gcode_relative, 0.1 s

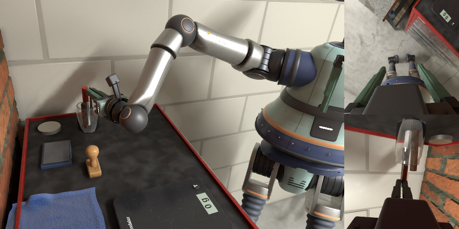R 349 -667 136, -46 -88 -6, 89 -46 -1, 4. L 347 -19 240, 0 0 -100, 0 -100 0, 80. Camera 955 -184 473, -83 -30 -47, -38 92 7

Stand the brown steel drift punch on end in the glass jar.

T1 G91 G1 X0.4 Y0.1 Z-8.2 A0.0 B0.0 C0.0 S0.4
